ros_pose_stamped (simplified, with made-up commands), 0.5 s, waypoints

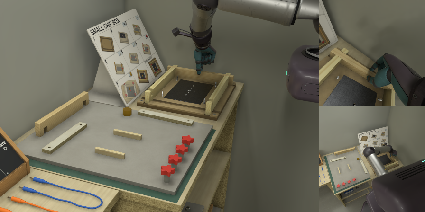R 508 -381 58, 0 1 -100, -1 -100 -1, 5, tips 15 33 124, 15 61 125, 7 45 63, -10 43 56, -22 42 51. Base. Camera 134 1230 630, 29 -87 -41, -94 -34 4
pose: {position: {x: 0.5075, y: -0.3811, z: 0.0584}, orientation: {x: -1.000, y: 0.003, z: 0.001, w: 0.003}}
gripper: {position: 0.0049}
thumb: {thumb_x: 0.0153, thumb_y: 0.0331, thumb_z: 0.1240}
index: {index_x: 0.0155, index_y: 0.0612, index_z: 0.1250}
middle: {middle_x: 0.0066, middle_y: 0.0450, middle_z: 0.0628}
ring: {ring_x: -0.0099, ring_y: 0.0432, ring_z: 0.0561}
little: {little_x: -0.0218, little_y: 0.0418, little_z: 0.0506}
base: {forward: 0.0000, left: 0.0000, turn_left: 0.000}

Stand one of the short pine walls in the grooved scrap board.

pose: {position: {x: 0.5076, y: -0.3811, z: 0.0586}, orientation: {x: -1.000, y: 0.003, z: 0.001, w: 0.003}}
gripper: {position: 0.0132}
thumb: {thumb_x: 0.0152, thumb_y: 0.0270, thumb_z: 0.1241}
index: {index_x: 0.0153, index_y: 0.0655, index_z: 0.1251}
middle: {middle_x: 0.0065, middle_y: 0.0445, middle_z: 0.0643}
ring: {ring_x: -0.0100, ring_y: 0.0423, ring_z: 0.0571}
little: {little_x: -0.0216, little_y: 0.0413, little_z: 0.0515}
base: {forward: -0.0002, left: 0.0002, turn_left: 0.000}
